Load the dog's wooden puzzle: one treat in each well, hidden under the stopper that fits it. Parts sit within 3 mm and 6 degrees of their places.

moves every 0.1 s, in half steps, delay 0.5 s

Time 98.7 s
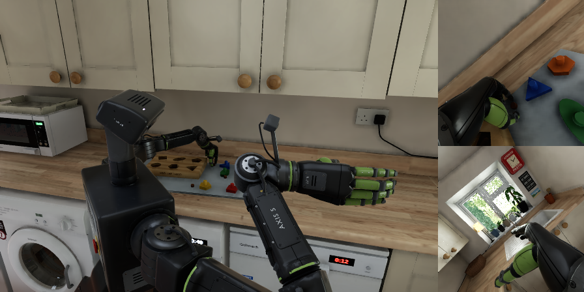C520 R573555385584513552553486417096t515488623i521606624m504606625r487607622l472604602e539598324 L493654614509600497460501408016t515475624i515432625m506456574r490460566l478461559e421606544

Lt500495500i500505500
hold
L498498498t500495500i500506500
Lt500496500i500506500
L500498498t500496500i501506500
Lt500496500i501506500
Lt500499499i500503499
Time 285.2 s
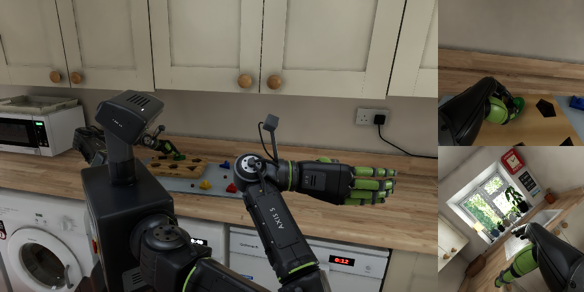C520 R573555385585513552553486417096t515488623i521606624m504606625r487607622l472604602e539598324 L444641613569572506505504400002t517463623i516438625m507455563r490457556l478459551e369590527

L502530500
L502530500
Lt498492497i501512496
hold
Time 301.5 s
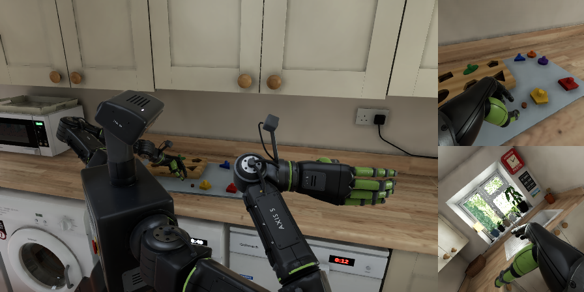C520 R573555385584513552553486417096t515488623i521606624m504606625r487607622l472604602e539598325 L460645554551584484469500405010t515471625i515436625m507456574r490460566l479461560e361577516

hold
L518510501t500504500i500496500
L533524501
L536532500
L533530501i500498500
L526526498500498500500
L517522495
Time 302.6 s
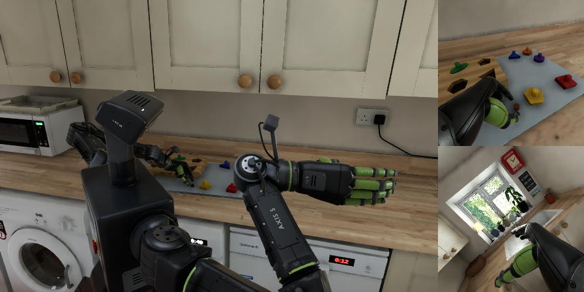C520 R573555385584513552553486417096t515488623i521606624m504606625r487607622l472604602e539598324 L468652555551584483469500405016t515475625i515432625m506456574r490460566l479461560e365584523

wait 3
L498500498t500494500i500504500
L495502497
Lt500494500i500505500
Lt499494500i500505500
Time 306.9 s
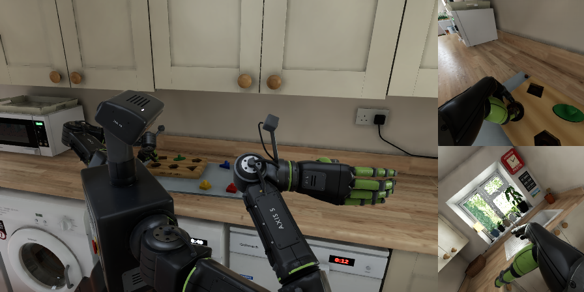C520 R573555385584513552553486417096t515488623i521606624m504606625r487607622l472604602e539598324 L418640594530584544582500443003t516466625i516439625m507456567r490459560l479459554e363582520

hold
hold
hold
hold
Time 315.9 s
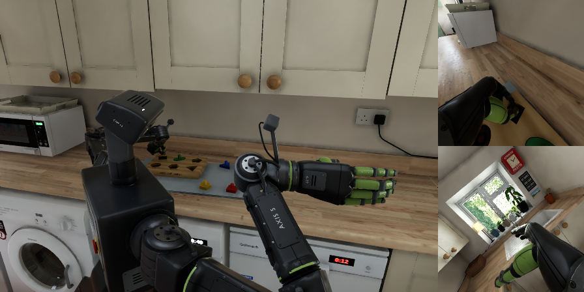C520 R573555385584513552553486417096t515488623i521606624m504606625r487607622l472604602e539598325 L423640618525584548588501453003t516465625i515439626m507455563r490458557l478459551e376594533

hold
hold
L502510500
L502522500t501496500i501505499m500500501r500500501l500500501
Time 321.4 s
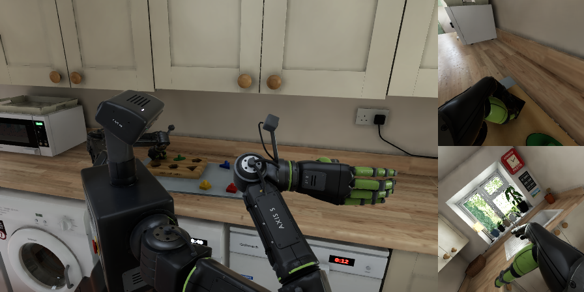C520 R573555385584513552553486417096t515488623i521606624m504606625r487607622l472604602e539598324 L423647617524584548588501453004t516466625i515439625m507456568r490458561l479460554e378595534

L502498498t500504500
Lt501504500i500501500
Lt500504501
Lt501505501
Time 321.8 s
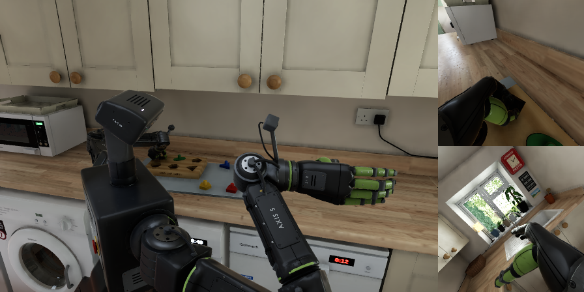C520 R573555385584513552553486417096t515488623i521606624m504606625r487607622l472604602e539598324 L423647617524584548588501453008t515469625i516435625m507456568r490458561l479460554e378595534

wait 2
L505478495500502500500t501506501
L512460486500504498500
L528458459501514496500
L542466434503524495500t500499500m500500502r500500502l500500501
L551476419505528495500t499496499r500501503l501501503
L555480414505530495500r500501503e472484478
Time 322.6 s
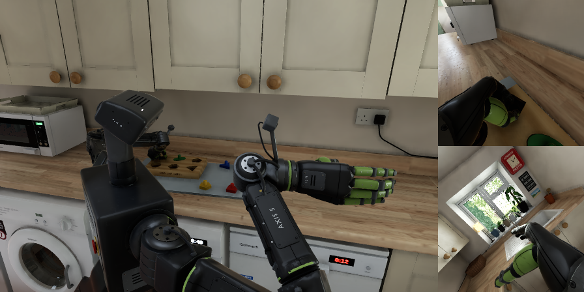C520 R573555385584513552553486417096t515488623i521606624m504606625r487607622l472604602e539598324 L423647617524584548588501453009t515470624i515436625m507456569r490458561l478460555e377595534

L558486411505532493500m499500502r500501503l501501503
L559490413505532493500m499500502
L559496413503532493500m500500502l500500501
L561496413503532493500m500500502
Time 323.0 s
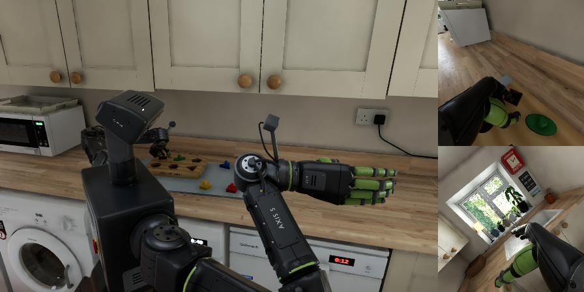C520 R573555385585513552553486417096t515488623i521606624m504606625r487607622l472604602e539598324 L431639607532583545582500442014t516475625i515436625m507456570r490459562l478460556e374592531

L559500413505530493500m500500502
L559504415505532493500
L561506415503532493500
L561508415503532495500
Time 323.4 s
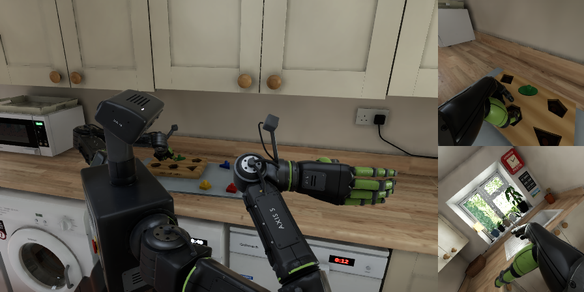C520 R573555385585513552553486417096t515488623i521606624m504606625r487607622l472604602e539598324 L443637588546580540566499425010t515472624i515436625m506456572r490460566l479461559e368588526

L559510415505530495500
L554510424505528493500
L537508451501520496500
L515502481
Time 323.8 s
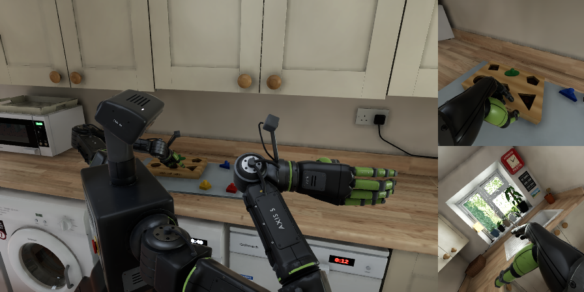C520 R573555385585513552553486417096t515488623i521606624m504606625r487607622l472604602e539598324 L457638570557576530547499412010t515472624i515436625m506456574r490460566l479461560e368587526

hold
hold
hold
hold
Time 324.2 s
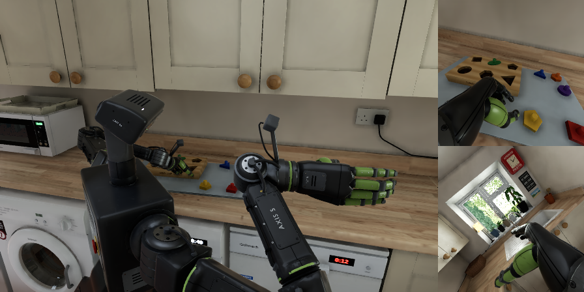C520 R573555385584513552553486417096t515488623i521606624m504606625r487607622l472604602e539598324 L469640552566573519528501404010t515472624i515436625m506456574r490460566l479461560e372591529

hold
L500498502
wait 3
L514508500500502498500t500506500i500493500
L530516499502504498500
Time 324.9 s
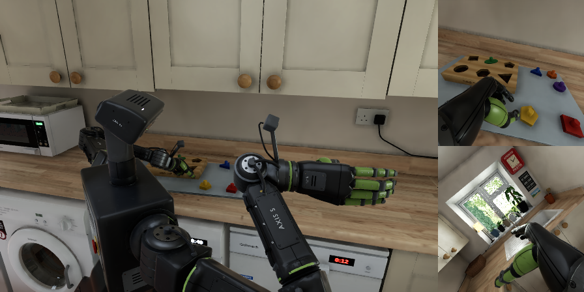C520 R573555385584513552553486417096t515488623i521606624m504606625r487607622l472604602e539598324 L470640551566573518526500403010t515472624i515436625m506456574r490460566l479461560e372591530

L544522499502506498500
L551526500500508498500
L543526501500506500500
L529524501502502500500
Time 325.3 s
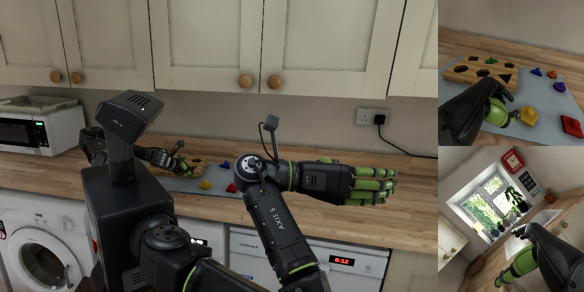C520 R573555385584513552553486417096t515488623i521606624m504606625r487607622l472604602e539598324 L470640552566573518526500403010t515472624i515436625m506456574r490460566l479461560e372591530

L518520501
L512518500
L506510501
hold
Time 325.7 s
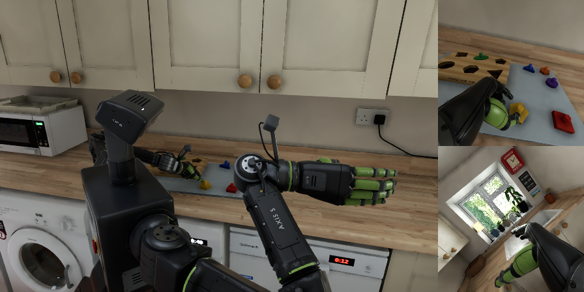C520 R573555385584513552553486417096t515488623i521606624m504606625r487607622l472604602e539598324 L480645552568572515521500402019t515477624i516429625m506456574r490460566l479461560e379597535

hold
L500498498
hold
hold
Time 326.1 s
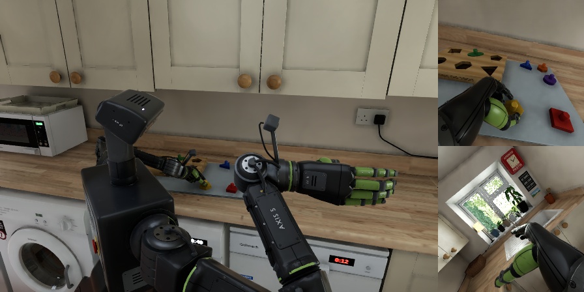C520 R573555385584513552553486417096t515488623i521606624m504606625r487607622l472604602e539598324 L484650552568572515521501402020t515477624i516429625m506456574r490460566l479461560e385602537

hold
L498498498t500495500i500504500
L497498496
Li500504500
Lt500496500i500504500
Li500504500
Lt500497500i500505500
Lt500497500i500505500
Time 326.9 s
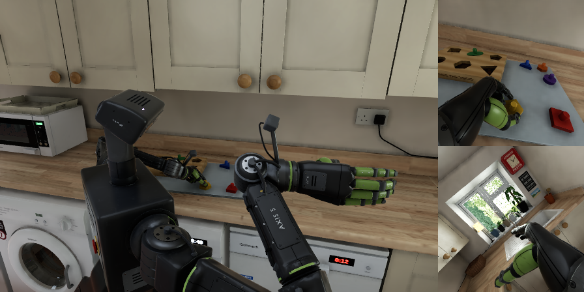C520 R573555385584513552553486417096t515488623i521606624m504606625r487607622l472604602e539598324 L484650552568572515521501402019t515477624i516429625m506456574r490460566l479461560e385603537

L500496500t500497500i500505500
L503482508t499497500i500505500
L505466519t500499499i500502499
L493448534500494500500t501495499i501506498m500500498r500500499l500500499
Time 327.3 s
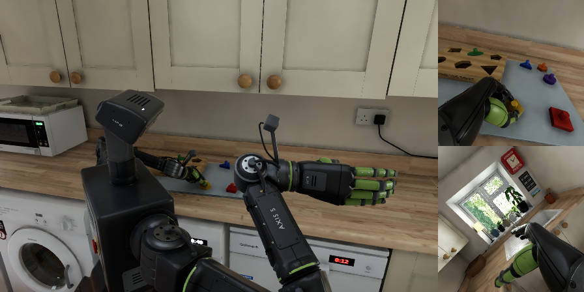C520 R573555385584513552553486417096t515488623i521606624m504606625r487607622l472604602e539598324 L484650552568572515521501402010t515471624i516435625m506456574r490460566l479461560e385603537

L477438546500488500500t501490497i501510496m500500497r500500497l501500497
L472440563500484500500t501489497
L474450577500482500500t501488497i502510497m500500497r500500497
L476468587500482500500m500500497r500500497l501500497
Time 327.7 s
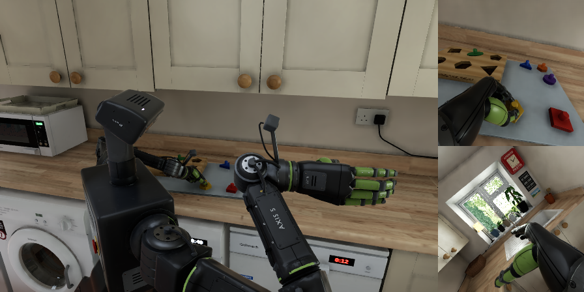C520 R573555385584513552553486417096t515488623i521606624m504606625r487607622l472604602e539598324 L484649553568572515521501402006t515469624i516439626m506456574r490460566l479461560e385602537

L477482593500482500500m500500497
L475494595500482500500t501490497i501511496m500500497r500500497
L475502593500484500500m500500497r500500497l500500498
L474506591502484500500
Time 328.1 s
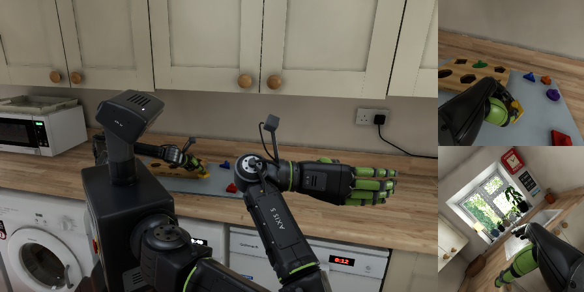C520 R573555385584513552553486417096t515488623i521606624m504606625r487607622l472604602e539598324 L481637563567572520528501404005t515468624i516441625m506456572r490460564l479461557e381598536

L477508585502484500500t502490497m500500497r500499498l500499498
L481508572500486500500
L485506555500488500500
L492502528i502510497m500499498r499499499l500499499
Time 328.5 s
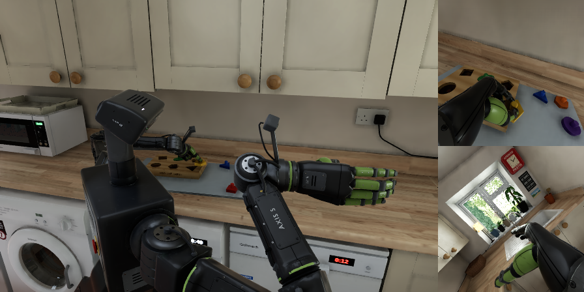C520 R573555385584513552553486417096t515488623i521606624m504606625r487607622l472604602e539598324 L476633583563572528541500409004t515467624i516440625m506456568r490460560l480461554e381597535

L497500507
L498498498
Lm500500499r500499499l500499499
hold
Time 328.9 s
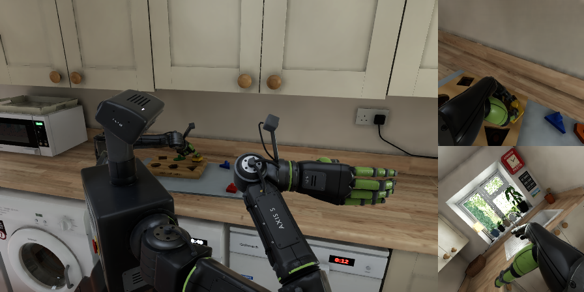C520 R573555385584513552553486417096t515488623i521606624m504606625r487607622l472604602e539598324 L471635602560572535550500414004t515468624i516441625m506456565r490459558l479460552e384599537

hold
hold
hold
hold
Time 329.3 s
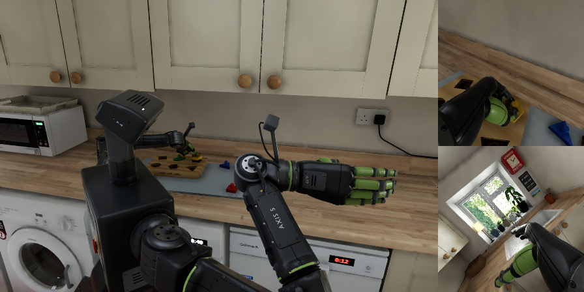C520 R573555385584513552553486417096t515488623i521606624m504606625r487607622l472604602e539598324 L469636606559572537553501415005t515467624i516440625m507455563r490459557l479459551e385600537

L499496496
hold
hold
L500496498
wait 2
L500502502498494498500
L499506508496488499500
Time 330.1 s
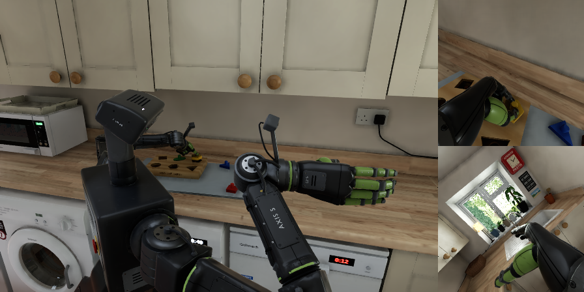C520 R573555385584513552553486417096t515488623i521606624m504606625r487607622l472604602e539598324 L469636606559572537553501415005t515467624i516440625m507455563r490458556l478458551e385600537

L502508512496486499500
L500508512495486497500
L499510508496490499500
L499510504
L500506500500498500500
hold
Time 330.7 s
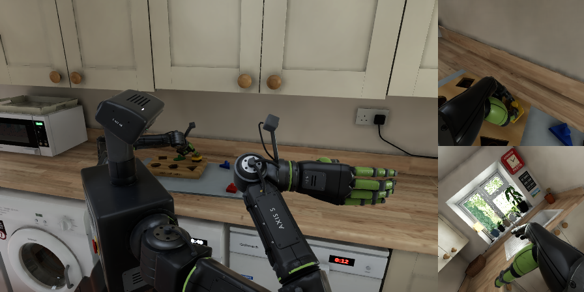C520 R573555385584513552553486417096t515488623i521606624m504606625r487607622l472604602e539598324 L469636607558572538556499417005t515467624i516440625m507455563r490458556l478458551e386601538

hold
hold
hold
hold
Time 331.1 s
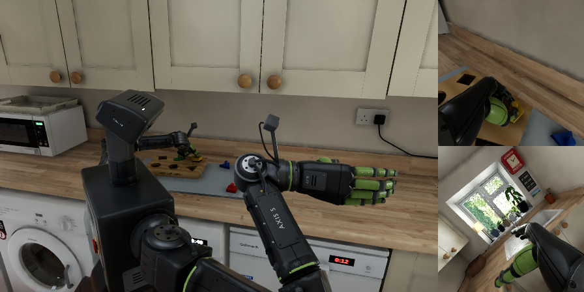C520 R573555385584513552553486417096t515488623i521606624m504606625r487607622l472604602e539598324 L469639609556573540562496422005t515467624i516440625m507455563r490458556l478458551e389603539

hold
L498498498502500500500
L496500499504500499500
L496500499504500499500
L500500498
L500502498
L500504498
L500504498
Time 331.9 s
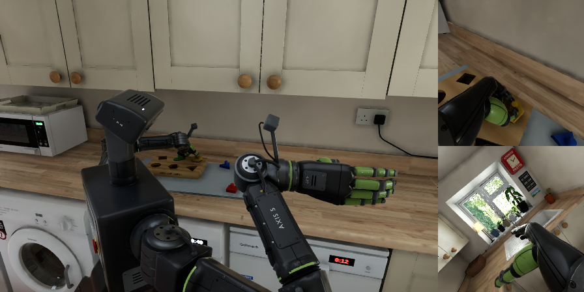C520 R573555385584513552553486417096t515488623i521606624m504606625r487607622l472604602e539598324 L469639609556572541562496422005t515467624i516440625m507455563r490458556l478458551e389603539

L500504498
L500504498
L500506498
L498506498
